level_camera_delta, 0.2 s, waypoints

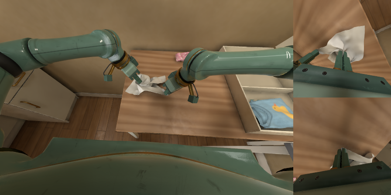R 100 412 234, -26 96 10, -83 -18 -52, 2. L -39 392 288, 43 90 -3, -54 28 80, 2. Base. Head 3 64. Camera 460, 0 90 44, 100 0 0

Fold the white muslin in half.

R503501500500500498498 L515509515503504502507 B500500500
